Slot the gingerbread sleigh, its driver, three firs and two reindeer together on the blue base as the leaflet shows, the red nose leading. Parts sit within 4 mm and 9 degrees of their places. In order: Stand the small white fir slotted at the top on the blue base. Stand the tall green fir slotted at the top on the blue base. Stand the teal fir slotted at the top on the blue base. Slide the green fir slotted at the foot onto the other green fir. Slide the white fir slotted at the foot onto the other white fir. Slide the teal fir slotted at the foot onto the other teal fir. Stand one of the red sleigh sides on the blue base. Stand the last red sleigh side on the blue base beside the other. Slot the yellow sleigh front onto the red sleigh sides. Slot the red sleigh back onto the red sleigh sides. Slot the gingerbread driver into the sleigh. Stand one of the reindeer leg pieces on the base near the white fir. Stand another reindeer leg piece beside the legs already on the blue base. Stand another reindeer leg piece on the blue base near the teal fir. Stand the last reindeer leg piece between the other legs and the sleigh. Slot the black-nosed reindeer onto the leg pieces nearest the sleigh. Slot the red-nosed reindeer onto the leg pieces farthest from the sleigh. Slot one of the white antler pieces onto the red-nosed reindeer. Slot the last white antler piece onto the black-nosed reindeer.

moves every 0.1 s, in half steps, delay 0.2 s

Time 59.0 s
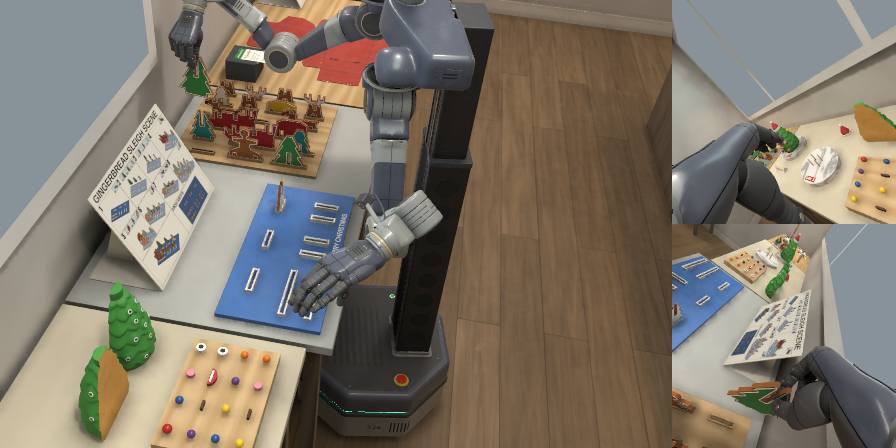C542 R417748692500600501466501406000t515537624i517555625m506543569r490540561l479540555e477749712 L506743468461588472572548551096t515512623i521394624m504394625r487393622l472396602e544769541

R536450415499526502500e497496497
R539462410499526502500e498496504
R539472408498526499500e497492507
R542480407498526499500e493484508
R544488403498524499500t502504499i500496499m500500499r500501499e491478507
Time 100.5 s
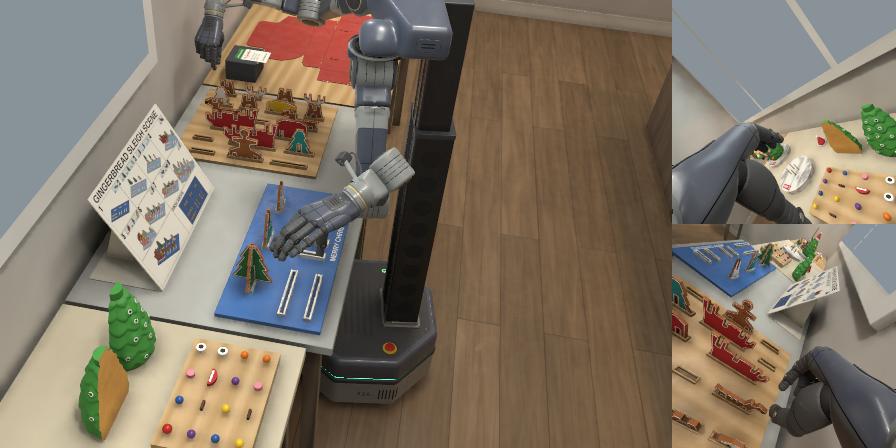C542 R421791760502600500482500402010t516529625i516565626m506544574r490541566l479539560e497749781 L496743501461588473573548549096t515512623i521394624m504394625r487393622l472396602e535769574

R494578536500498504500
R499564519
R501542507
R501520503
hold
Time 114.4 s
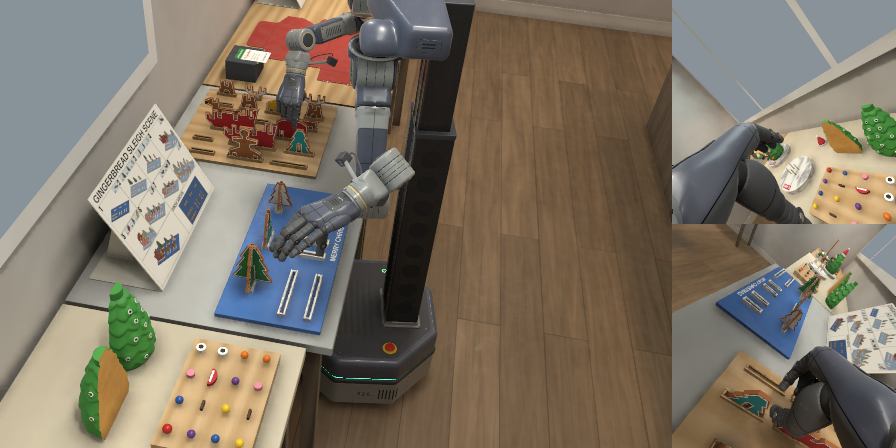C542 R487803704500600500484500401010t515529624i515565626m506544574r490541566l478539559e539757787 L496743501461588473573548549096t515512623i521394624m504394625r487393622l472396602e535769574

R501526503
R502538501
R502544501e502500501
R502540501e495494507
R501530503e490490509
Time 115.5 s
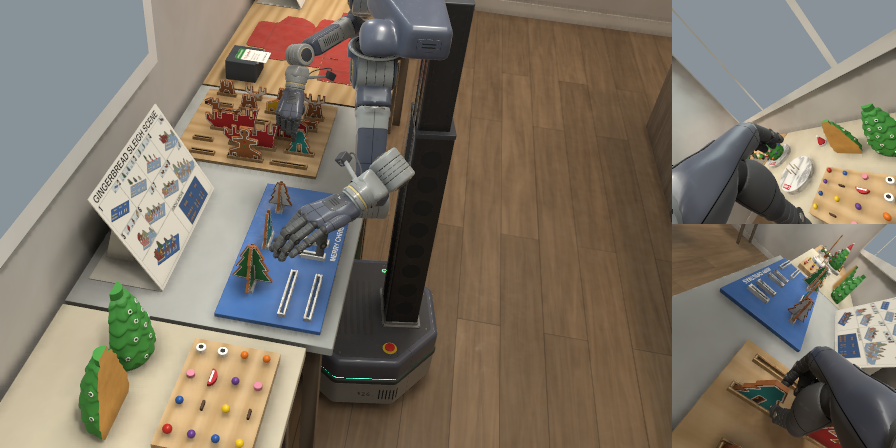C542 R487815704500600500483500401010t515529624i515565626m506544574r490541566l478539559e538756788 L496743501461588473573548549096t515512623i521394624m504394625r487393622l472396602e535768574

Rt500505500i501494500
Rt500504500i501494500
Rt500504500i500494500
Rt500505500i501494499
R502500501t501504499i501495498
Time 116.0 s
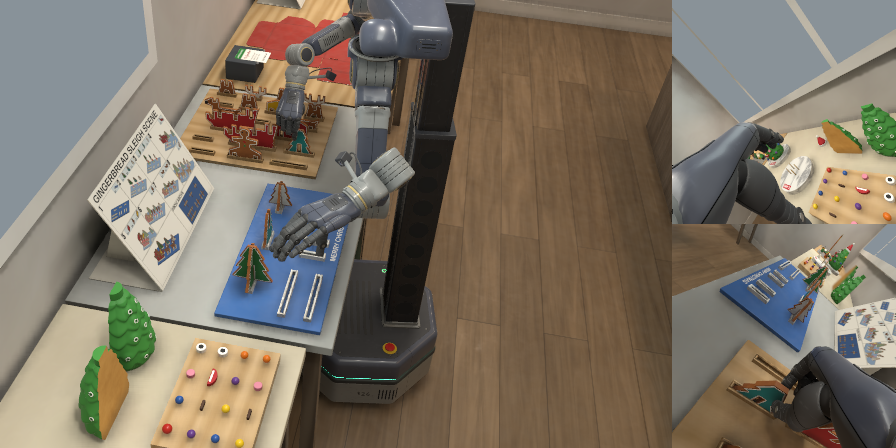C542 R487815704500600500483500401000t515536625i516556626m506544574r490541566l478539559e538756788 L496743501461588473573548549096t515512623i521394624m504394625r487393622l472396602e535768574

R502498501t501505498m500500498r500500498l501501498
R502490501m500500497r500500497
R502478501t500504498l501500497
R501464503m500500497r500500497l500500498
R501452503
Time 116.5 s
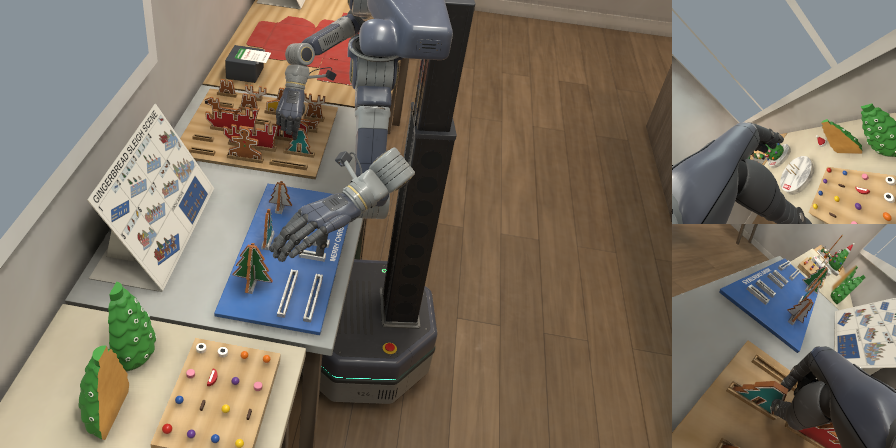C542 R487813704500600500483500401000t515537624i516555626m506544572r490541564l479540558e538755788 L496743501461588473573548549096t515512623i521394624m504394625r487393622l472396602e535768574

R502454501
R502462501
R502478501
hold
hold
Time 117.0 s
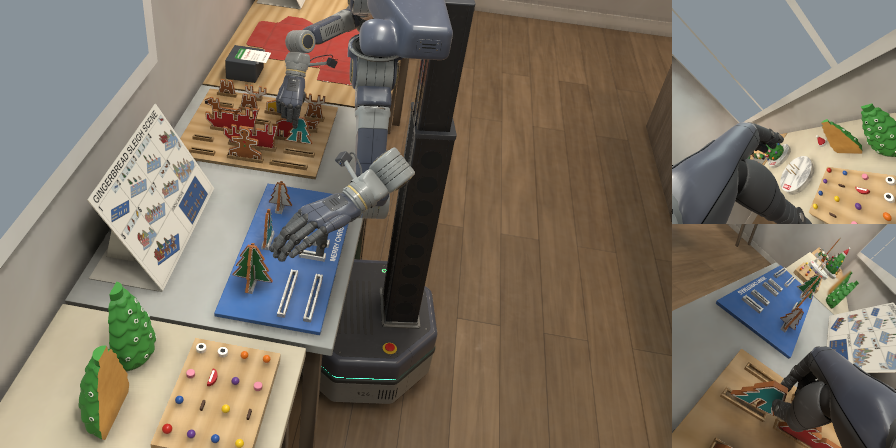C542 R487802704500600500483500401000t515537624i516555626m507544569r490540561l478540556e537753790 L496743501461588473573548549096t515512623i521394624m504394625r487393622l472396602e535768574

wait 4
R502500501
hold
hold
R500484500498502499500
R500466496
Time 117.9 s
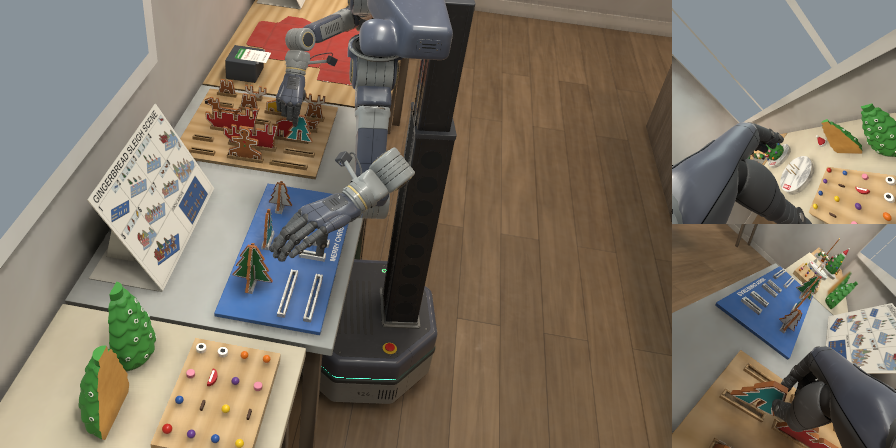C542 R487802704500600500483500401000t515537624i516555626m507544569r490540561l478540556e537754790 L496743501461588473573548549096t515512623i521394624m504394625r487393622l472396602e535768574

R500448483
R498434467
R492434445498502499500
R488442424
R486454412
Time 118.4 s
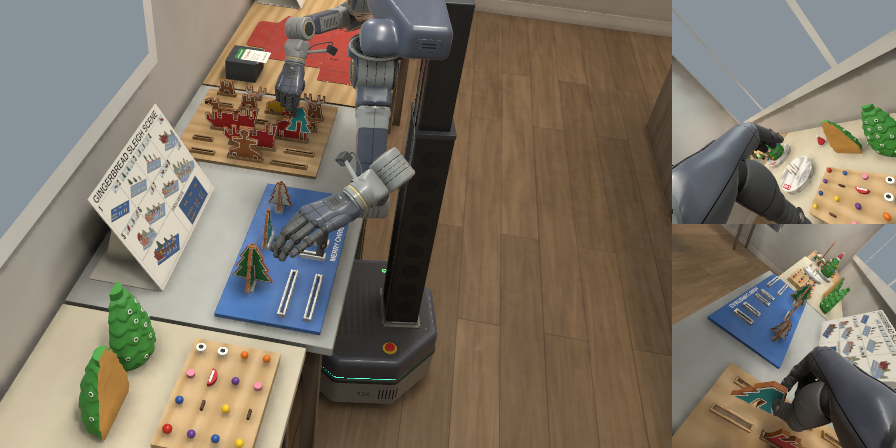C542 R486788696501600499482499402000t515537624i516555626m507544569r490540561l478540556e525756787 L496743501461588473573548549096t515512623i521394624m504394625r487393622l472396602e535768574

R486466406498502499500
R486476402
R487484400498502499500
R489490399498502499500
R487494398e420488409
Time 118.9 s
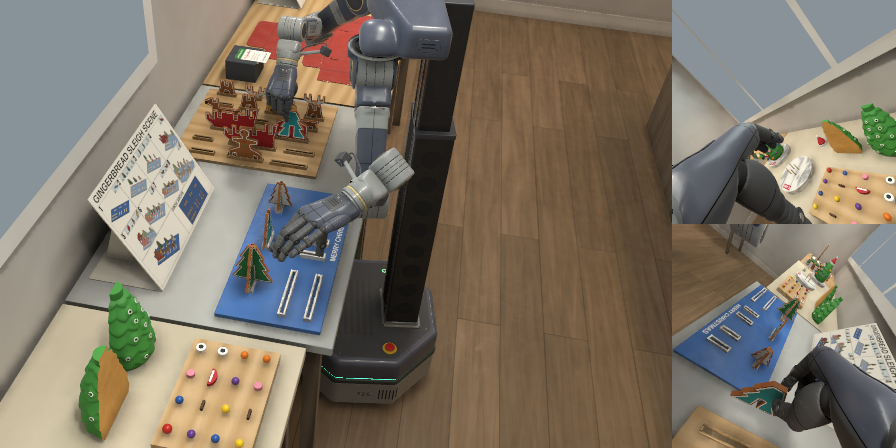C542 R481780670502600499480499402000t515537624i516555626m507544569r490540561l478540556e493761766 L496743501461588473573548549096t515512623i521394624m504394625r487393622l472396602e535768574

R487496400497502501500e432482412
R486498402e445480411
R484500401e456480411
R485500399498502499500e463478411
R484500401e471476413
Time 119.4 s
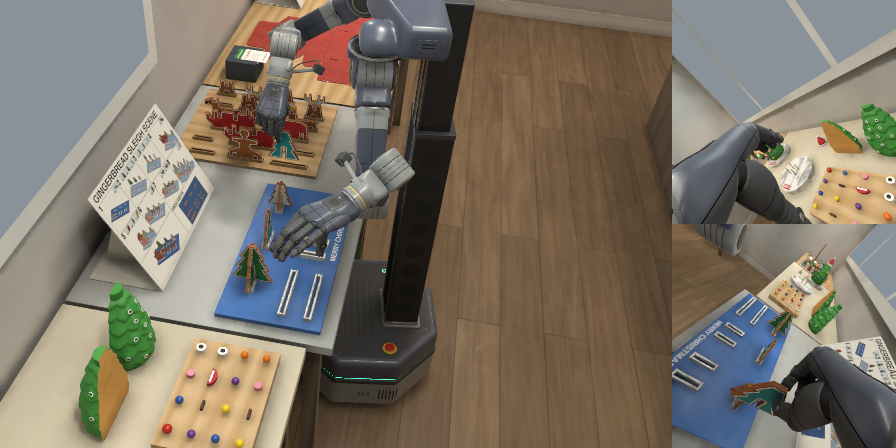C542 R477779642503600498479499402000t515537624i516555626m507544569r490540561l478540556e476756741 L496743501461588473573548549096t515512623i521394624m504394625r487393622l472396602e535769574

R484500401496502500500t502504499m500500499r500501499l500500499e479474414
R484502401
R483506403
R485512410
R487520421497502501500
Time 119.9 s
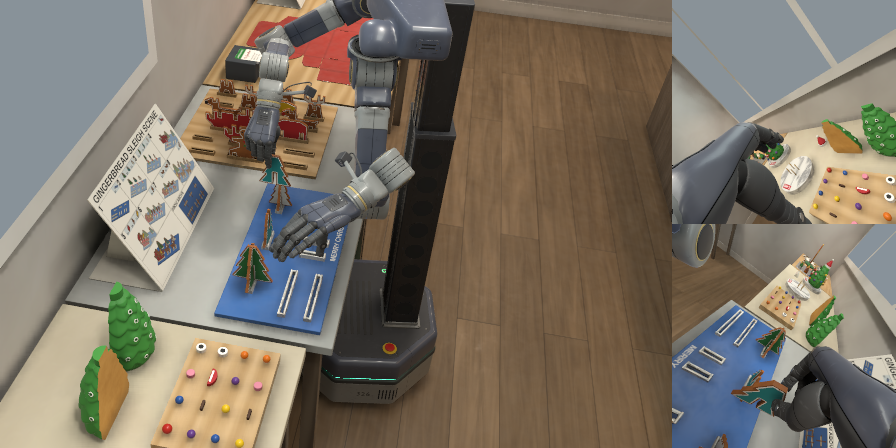C542 R473779614504600497477498403000t516537624i516555626m507544568r490541561l478540555e471750717 L496743501461588473573548549096t515512623i521394624m504394625r487393622l472396602e535769574

R491524449
R493524475
R494516493
hold
hold
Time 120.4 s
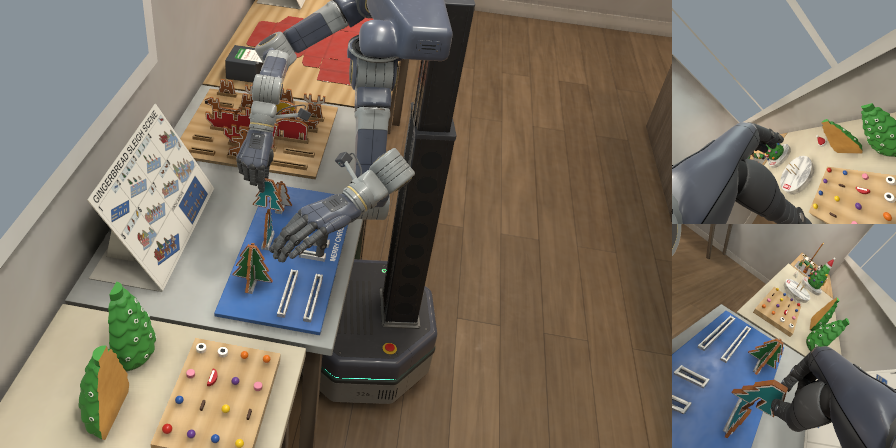C542 R470785601504600496476497403000t516537624i516555626m507544568r490541561l478540555e473748706 L496743501461588473573548549096t515512623i521394624m504394625r487393622l472396602e535769574

hold
R501502503498496499500
R501506503498492499500
R501508503498492499500
R503510503500492500500
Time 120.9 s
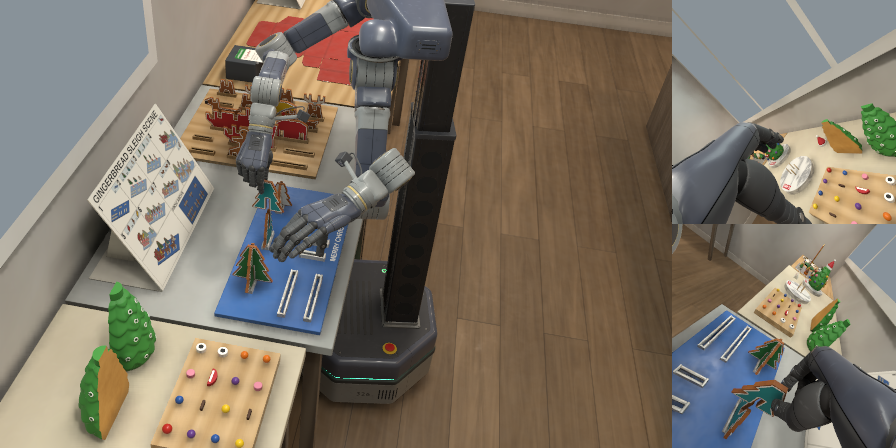C542 R470786601504600495479496402000t516537624i516555626m507544568r490541561l478540555e473749707 L496743501461588473573548549096t515512623i521394624m504394625r487393622l472396602e535769574

R503518503e498498499
R504528502500498500500t500504499
R501536503
R501542503
R501538503
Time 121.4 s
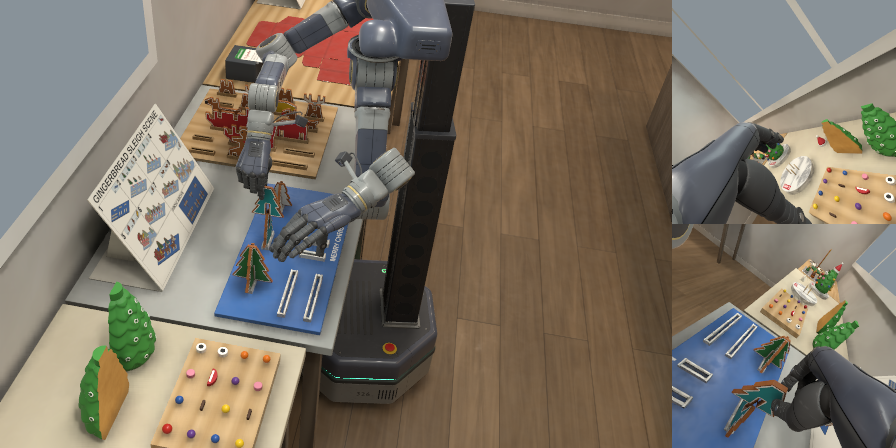C542 R470793601505600496483496402000t515537624i516555626m507544568r490541561l478540555e473751707 L496743501461588473573548549096t515512623i521394624m504394625r487393622l472396602e535769574

R504530502
R504516502
hold
hold
hold
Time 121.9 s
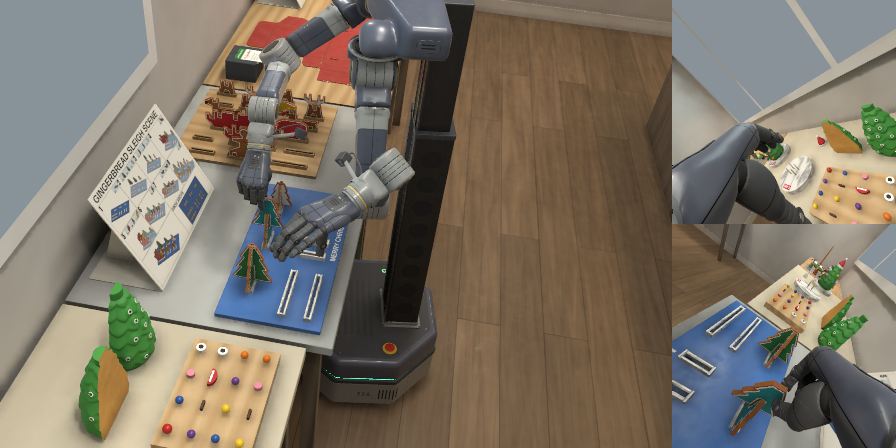C542 R470799601505600496483496402000t515537624i516555626m507544568r490541561l478540555e475753707 L496743501461588473573548549096t515512623i521394624m504394625r487393622l472396602e535769574

hold
hold
R501496503
hold
R503496503
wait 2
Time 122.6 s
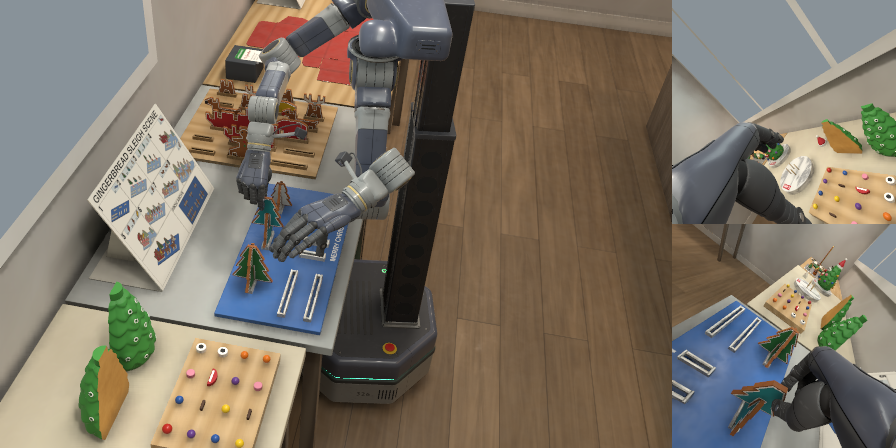C542 R470799601505600495483496402000t515537624i516555626m507544568r490541561l478540555e475753708 L496743501461588473573548549096t515512623i521394624m504394625r487393622l472396602e535769574

R501514503
R501528503
R501538503
R502542501
R504538502
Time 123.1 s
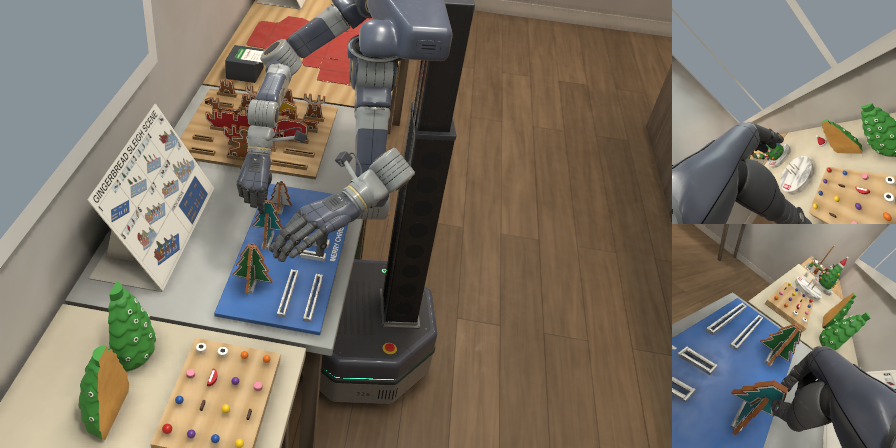C542 R470804601505600496483496402000t515537624i516555626m507544568r490541561l478540555e477755708 L496743501461588473573548549096t515512623i521394624m504394625r487393622l472396602e535769574

R501526503
R501514503
hold
hold
Rt500503499i500497499
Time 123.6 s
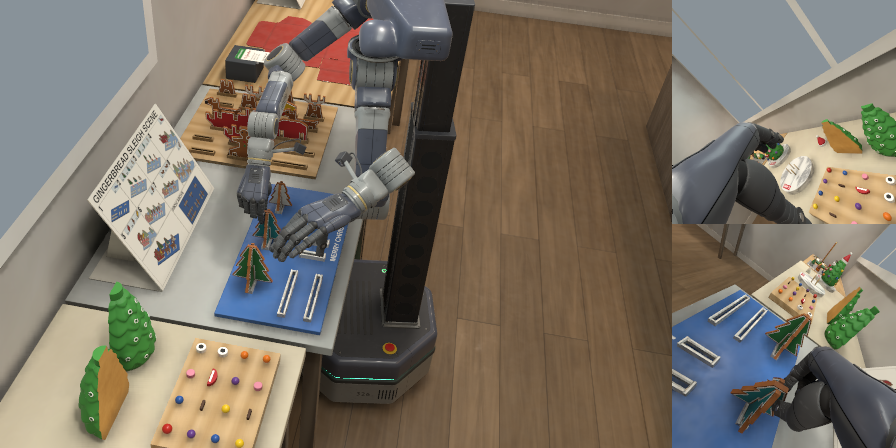C542 R470810601505600495483496402000t515537624i516555626m507544568r490541561l478540555e479757707 L496743501461588473573548549096t515512623i521394624m504394625r487393622l472396602e535769574

Rt500501500i500499500
Rt500499500i500501500
Rt500498500i500502500
Rt500496500i500503500
Rt500495500i499505500
R503498503t500494500i499508500m500500502r500500502l500500502
Rt500496500m500499503r500499503
Rm500499504r500498503l500500503
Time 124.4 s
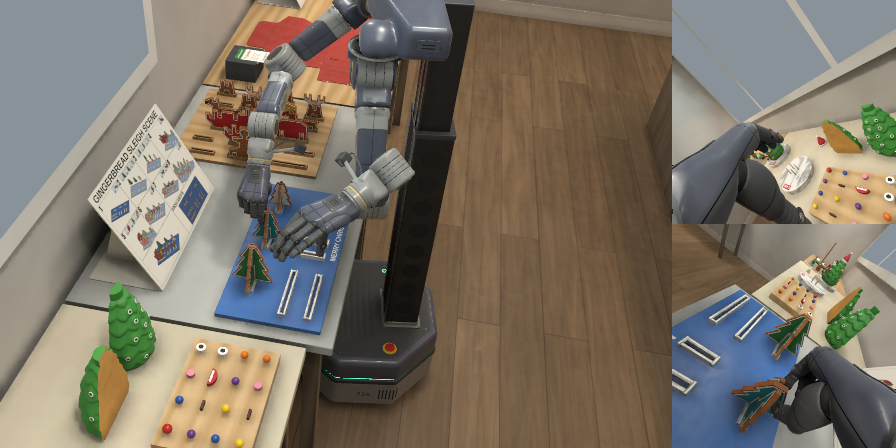C542 R470810601505600496483496402005t515532624i516559626m507544568r490541561l478540555e479758707 L496743501461588473573548549096t515512623i521394624m504394625r487393622l472396602e535769574

Rm500499503r500499503
R502496501m500500502l501500502
R502488501m500500502r500500502
R501476503e490486498
R501458503r500500501l500499501
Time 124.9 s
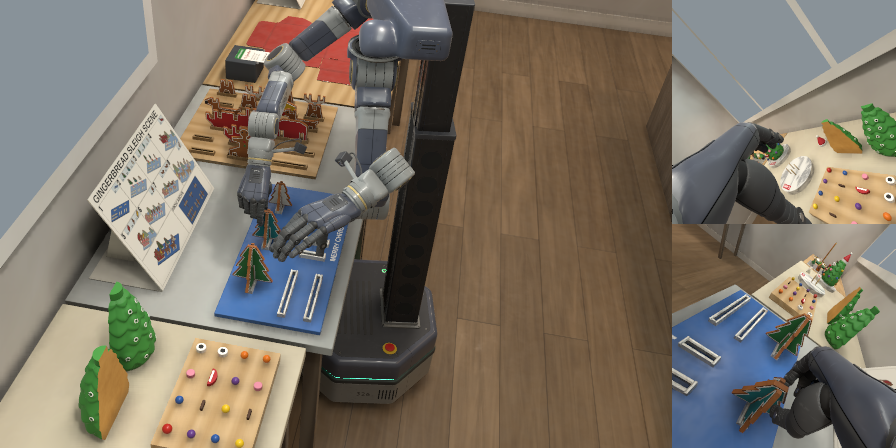C542 R470809601505600496483496402010t515529624i515565626m507543573r490540565l478540559e478757707 L496743501461588473573548549096t515512623i521394624m504394625r487393622l472396602e535769574

R501444503
R501438503
R502440501
R504454502
R504470502
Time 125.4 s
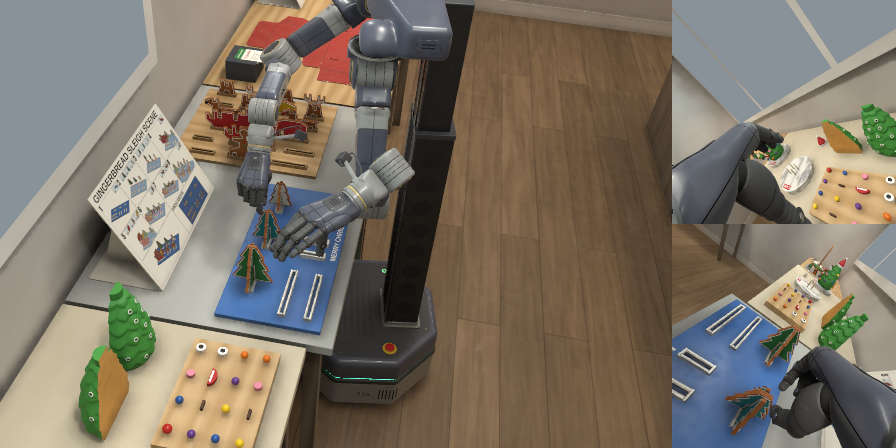C542 R470796601505600495483496402010t515529624i515565626m507543574r490540566l478539560e475752708 L496743501461588473573548549096t515512623i521394624m504394625r487393622l472396602e535769574

R501484503
R501494503
hold
hold
hold
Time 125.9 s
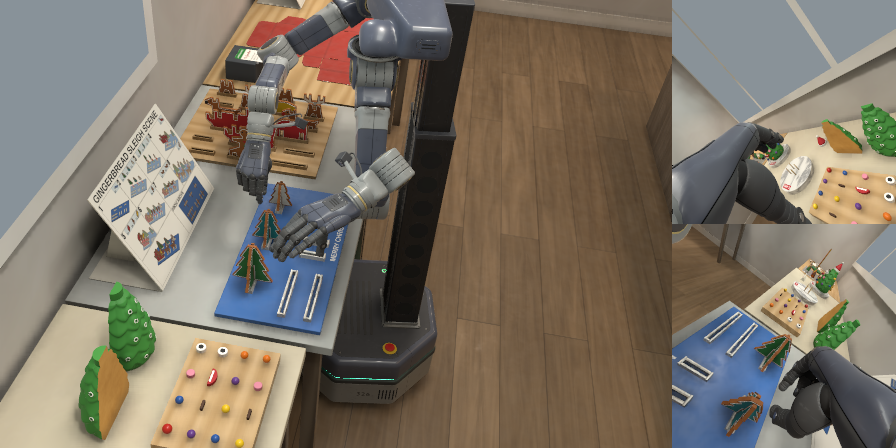C542 R470792601505600495483496402010t515529624i515565626m507543574r490540566l478539560e474751707 L496743501461588473573548549096t515512623i521394624m504394625r487393622l472396602e535769574

hold
R504500502
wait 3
B499503502
B494511509
B487523518
B481535527
B476543534
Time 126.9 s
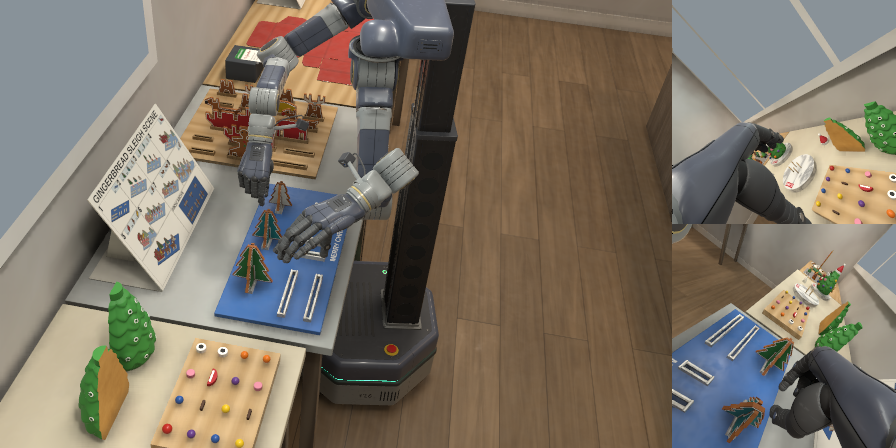C542 R474792596505600495485496401010t515529624i515565626m507543574r490540566l478539560e476751700 L502742496462588471572548551096t515512623i521394624m504394625r487393622l472396602e540768569

B473548538
B472549539
B474546537
B477540533
B482532526
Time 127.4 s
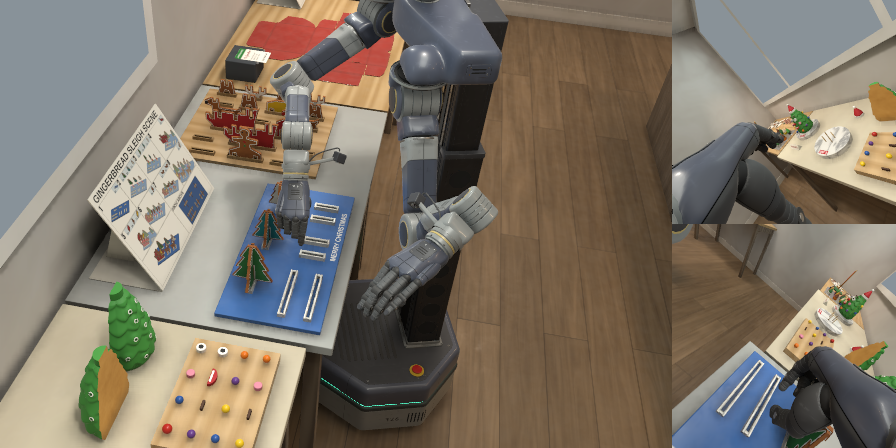C542 R505792556505600497501497400010t515529624i515565626m507543574r490540566l478539560e488751664 L548743461466588466563548561096t515512623i521394624m504394625r487393622l472396602e570768543

B488522518
B494510509
hold
hold
hold
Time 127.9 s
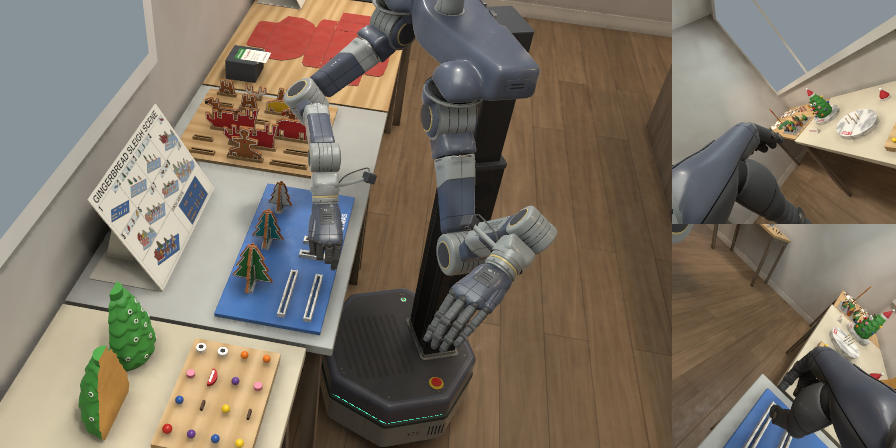C542 R515792546505600497505497400010t515529624i515565626m507543574r490540566l478539560e494751651 L562743454467588465560548564096t515512623i521394624m504394625r487393622l472396602e584769535

hold
hold
hold
hold
hold
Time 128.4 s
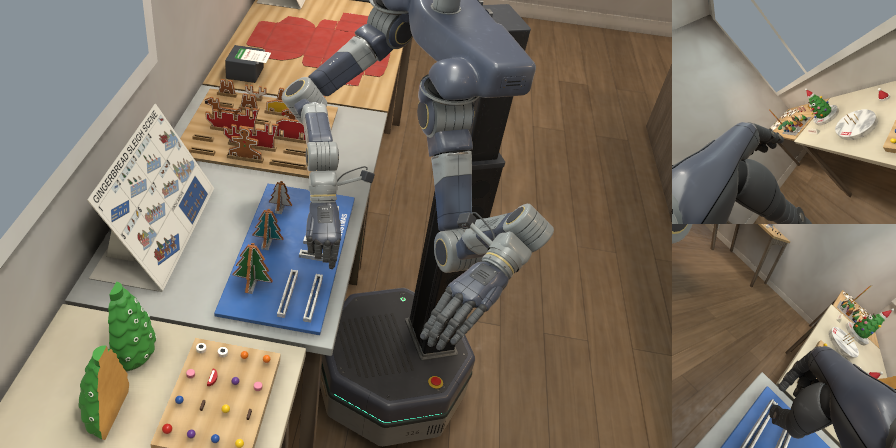C542 R515792546506600497505497400010t515529624i515565626m507543574r490540566l478539560e494751651 L562743454468588465560548564096t515512623i521394624m504394625r487393622l472396602e583768535

hold
R497486512
R495474522
R485470548500502500500
R474476574502504501500
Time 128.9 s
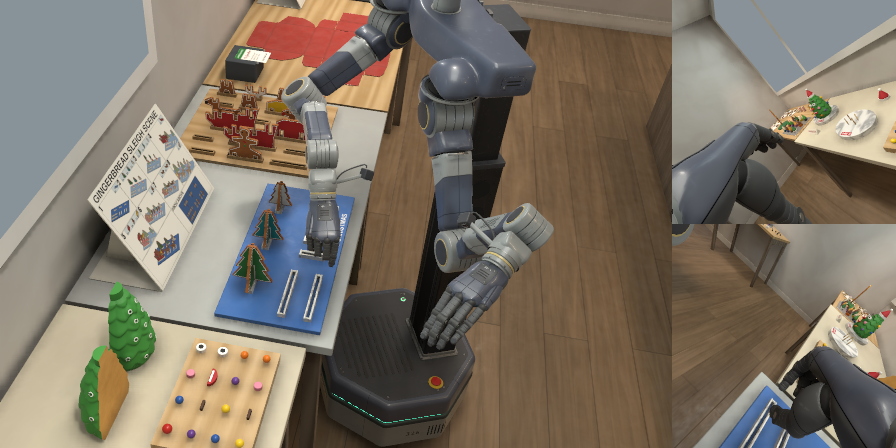C542 R513789549506600497505496400010t515529624i515565626m507543574r490540566l478539560e493751652 L561743454468588465560548564096t515512623i521394624m504394625r487393622l472396602e583769535

R466484594502504501500e480518580
R465490602499504502500e485520591
R464496604501504503500
R464500604502504501500
R464500604
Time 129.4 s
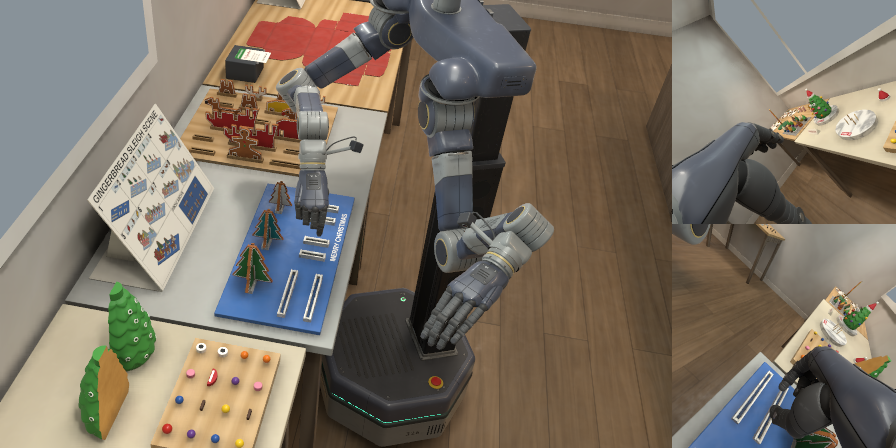C542 R503785575504600496501496400010t515529624i515565626m507543574r490540566l478539560e489756675 L561743455468588465560548564096t515512623i521394624m504394625r487393622l472396602e583769535

R464500604502502501500e516518593
R462500603504504502500e521512591
R462500603e529512587
R462500603502504501500e536510586
R464500604
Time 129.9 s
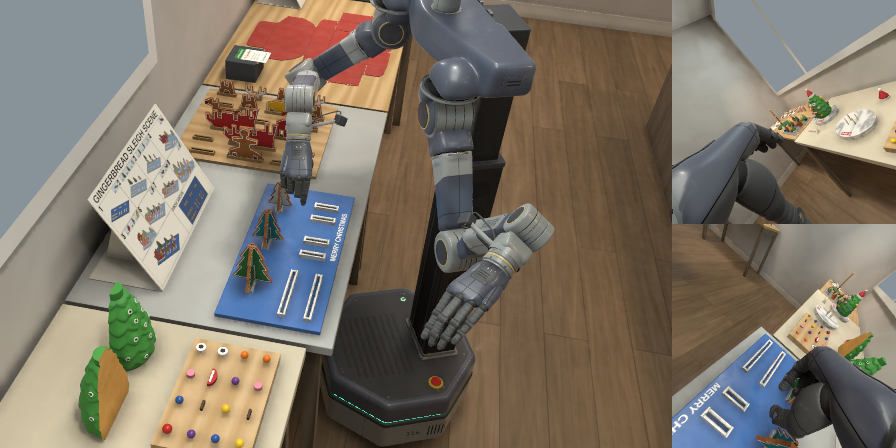C542 R493785603503600497498497400010t515529624i515565626m507543574r490540566l478539560e496762700 L561743454468588465560548564096t515512623i521394624m504394625r487393622l472396602e583768535

R463500606502502501500
R464500604502504501500
R462500603
R462500603503504499500e547492560
R462500603e545488555
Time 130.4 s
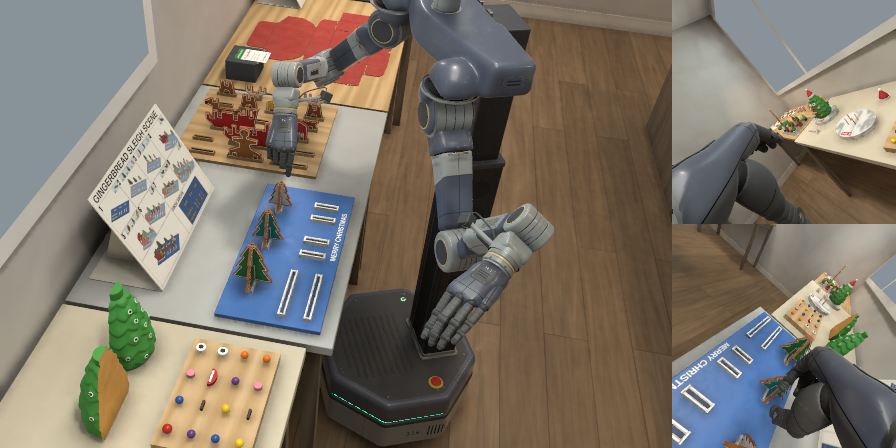C542 R484785628502600497494497400010t515529624i515565626m507543574r490540566l478539560e510764721 L561743454468588465560548564096t515512623i521394624m504394625r487393622l472396602e583768535

R464500604502504501500e545490548
R462500603e544490541
R462500603502504501500
R463500602502504501500
R463500602502504501500
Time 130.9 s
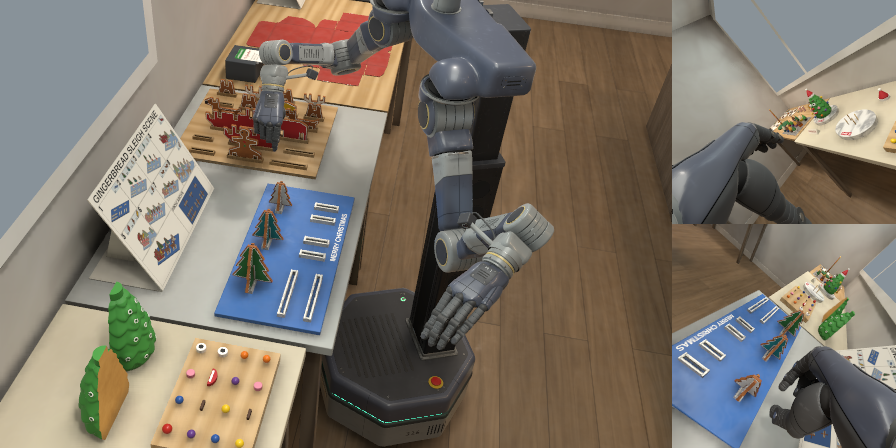C542 R474785656502600498491498400010t515529624i515565626m507543574r490540566l478539560e523762733 L561743455468588465560548564096t515512623i521394624m504394625r487393622l472396602e583768535

R463500602502504501500
R465500602e515478526
R465502602502502501500e511476526
R463508602502504501500e507478520
R464516600502504501500e505484515
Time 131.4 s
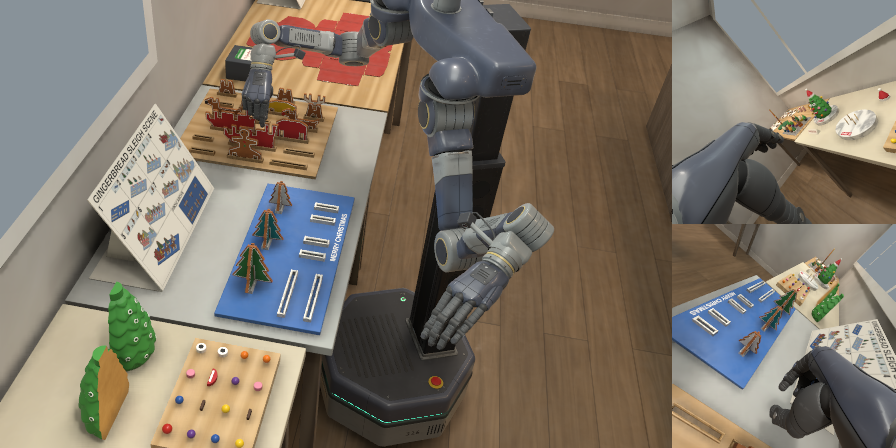C542 R463786683501600499488499401010t515529624i515565626m507543574r490540566l478539560e529758740 L561743455468588465560548564096t515512623i521394624m504394625r487393622l472396602e583768535

R465524596502504501500e500486511
R471540583502504501500e500492506
R477550568
R487548542502502501500
R495538517
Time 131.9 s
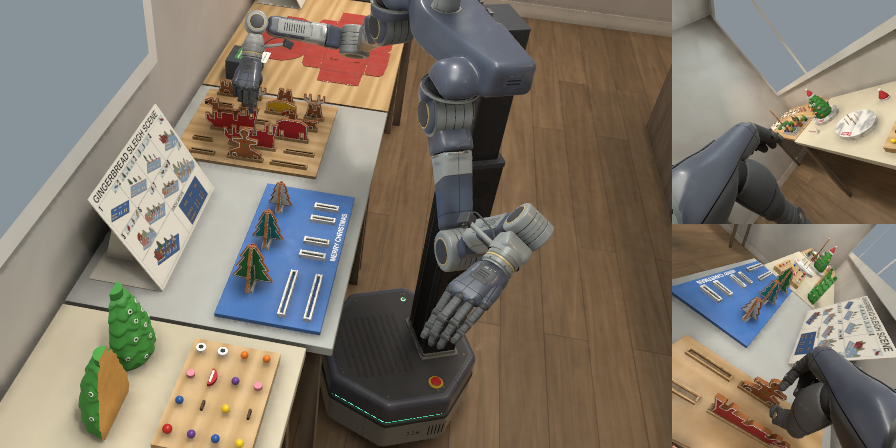C542 R454796709501600499484499401010t515529624i515565626m507543574r490540566l478539560e529755742 L561743455468588465560548564096t515512623i521394624m504394625r487393622l472396602e583768535

R501522503
hold
hold
R502498501
hold
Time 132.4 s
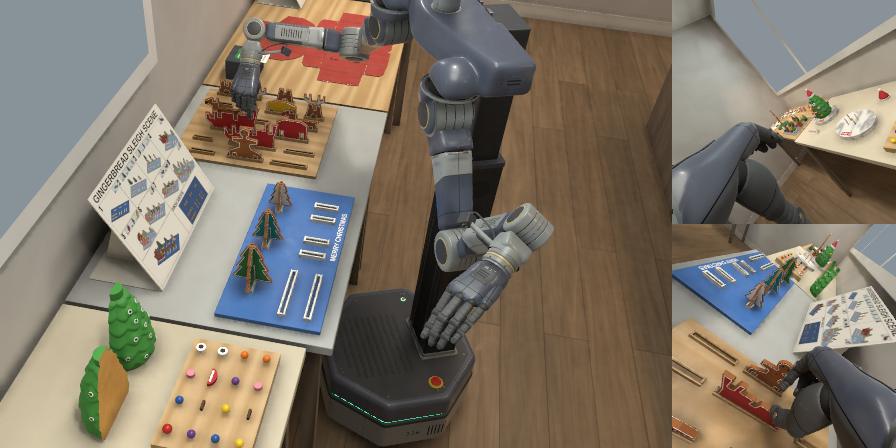C542 R454800709501600500483500401010t515529624i515565626m507543574r490540566l478539560e529756741 L561743455468588465560548564096t515512623i521394624m504394625r487393622l472396602e583768535

hold
R500498500
R501498498
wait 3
R502518501
R502536501499502502500
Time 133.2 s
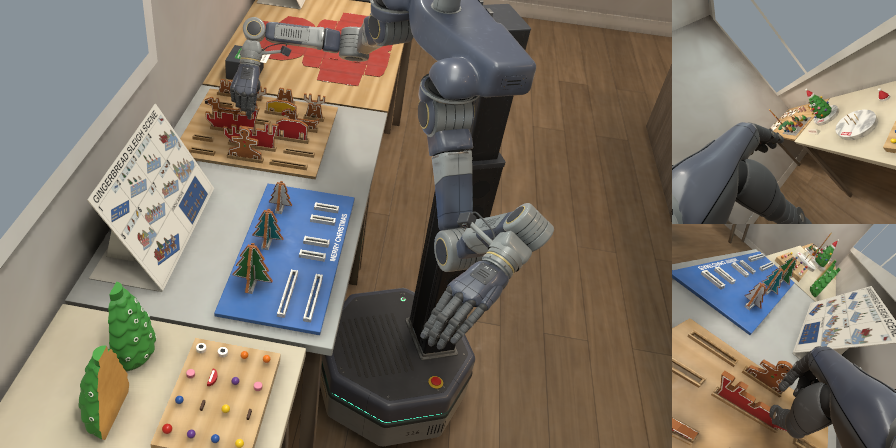C542 R453800709501600500483500401010t515529624i515565626m507543574r490540566l478539560e529756741 L561743455468588465560548564096t515512623i521394624m504394625r487393622l472396602e583768535

R502552501
R501560503e505514489
R504556502
R502542501
R502524501
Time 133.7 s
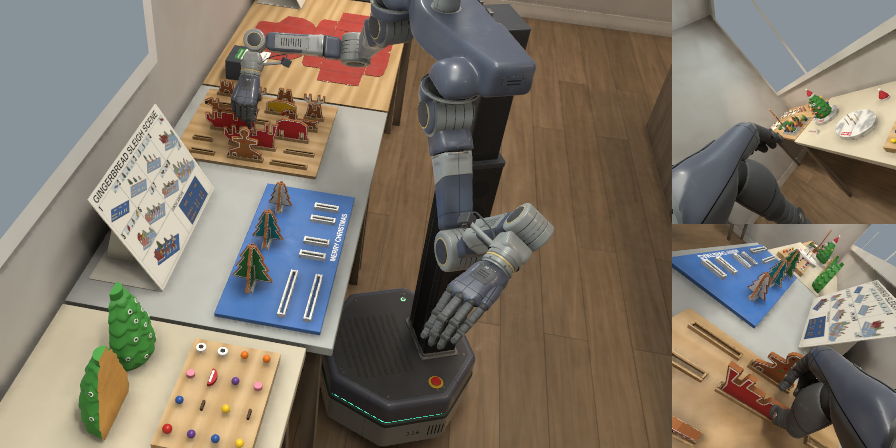C542 R454813709500600500483500402010t515529624i515565626m507543574r490540566l478539560e530760738 L561743455468588465560548564096t515512623i521394624m504394625r487393622l472396602e583768535

hold
hold
Rt500504500i500495500
Ri500494500
Rt500504500i500494500
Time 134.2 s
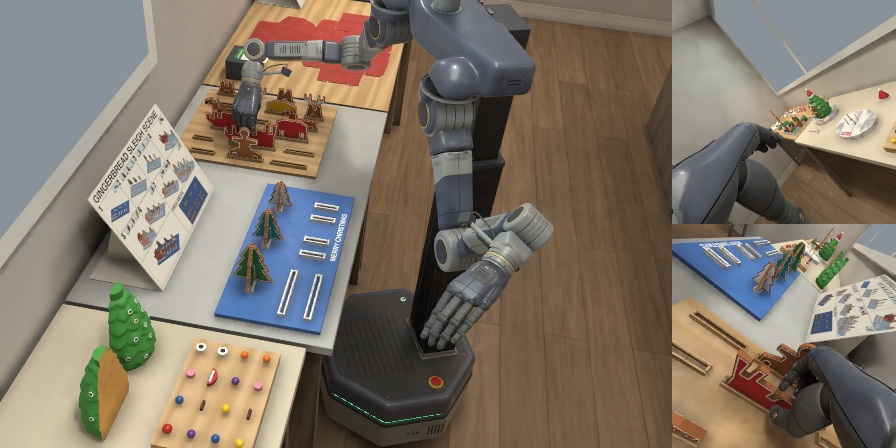C542 R454816709500600500483500402009t515529624i515564626m507543574r490540566l478539560e530761737 L561743455468588465560548564096t515512623i521394624m504394625r487393622l472396602e583768535

Rt500504500i501493500
Rt500504500i501494500
Rt500504500i501493499
Rt500504500i501494499
Rt500501500i500496499
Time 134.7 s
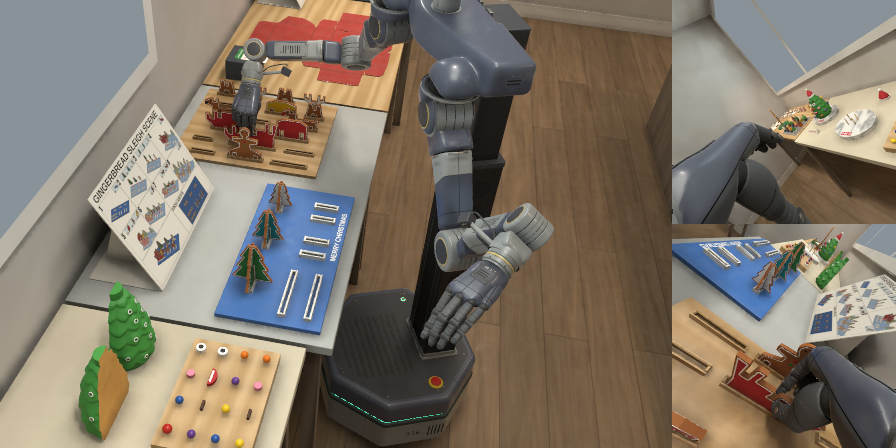C542 R454816709500600500483500402000t515535624i516555626m507543574r490540566l478539560e530761737 L561743455468588465560548564096t515512623i521394624m504394625r487393622l472396602e583768535

Rt501505498i501493498m500500498r500501498l501501498
Rm500500497r500500497
R502498501t500508498i501493498m500500497l501500497
R502488501t500508498m500500497r500500497l500500497
R502476501m500500497r500500497
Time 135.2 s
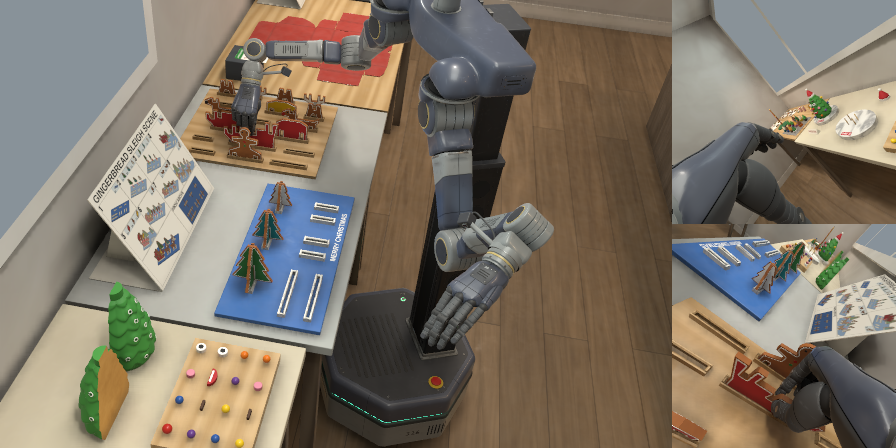C542 R454816709500600500483500402000t515535624i516553626m507543572r490540564l479539558e530761737 L561743455468588465560548564096t515512623i521394624m504394625r487393622l472396602e583768535

R502462501t500506498m500500497l500500498
R502452501i501492497m500500497r500501498l500501498
R502454501
R500462500
R499476502
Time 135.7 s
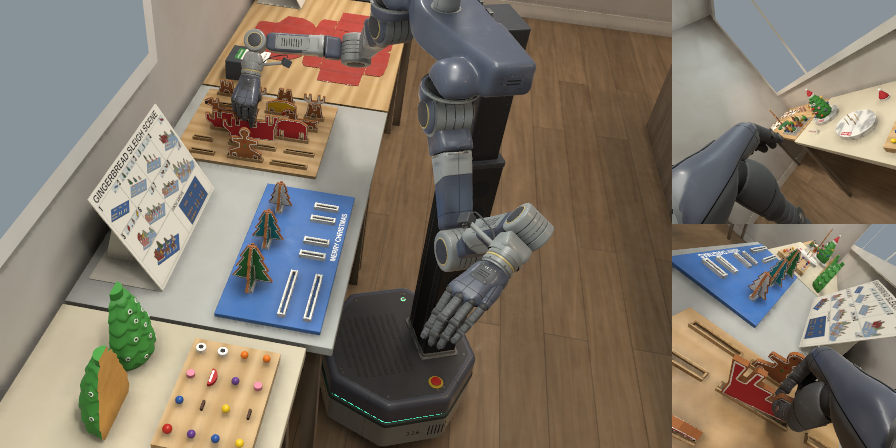C542 R454807709500600500483500402000t514535624i516553626m507543567r490541560l478540554e531759739 L561743455468588465560548564096t515512623i521394624m504394625r487393622l472396602e583768535

R502492501t502507498i501494498m500501499r500501499
hold
hold
hold
hold
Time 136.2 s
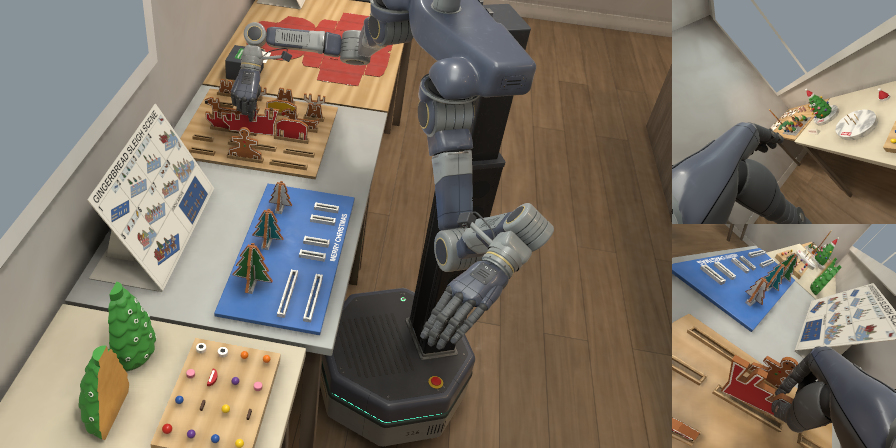C542 R454804709500600500483500402000t515535624i516553626m507544566r490542559l478540554e530758740 L561743455468588465560548564096t515512623i521394624m504394625r487393622l472396602e583768535

R502484501e498488510
R502464501
R502438501
R502420496500504500500
R508420469500514500500
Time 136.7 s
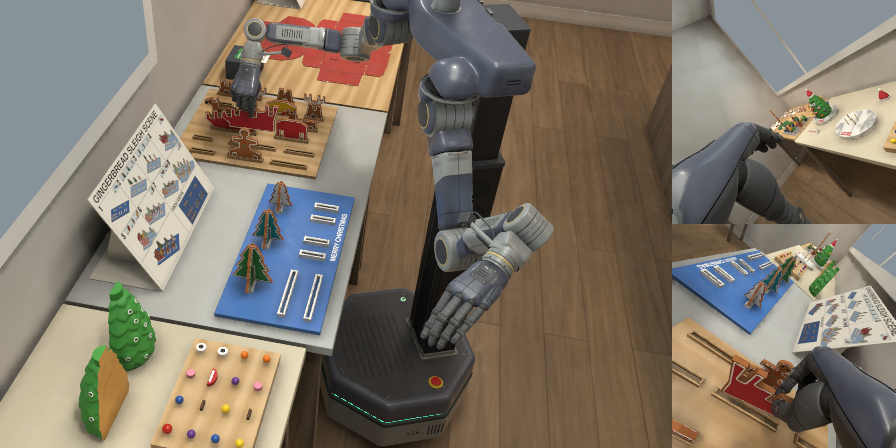C542 R454794709500600500482500402000t515535624i516553626m507544566r490542559l478540554e530755742 L561743455468588465560548564096t515512623i521394624m504394625r487393622l472396602e583768535

R517432438500524500500e513498505
R523452417499528502500e516510498
R526470403499528502500e512520487
R526486398498530499500e506526481
R524492398498530499500e498526478
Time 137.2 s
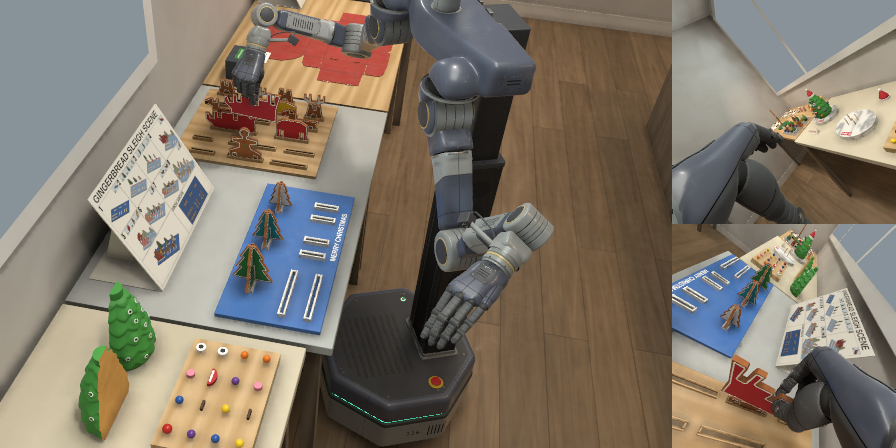C542 R458781692499600500463500407000t515535624i516553626m507544566r490542559l478540554e532756742 L561743455468588465560548564096t515512623i521394624m504394625r487393622l472396602e583768535

R524496398499528502500e490526477
R527498397499528502500e481524473
R527500397497530501500e470524466
R526498398497530501500 L504498502
R526498398499528502500
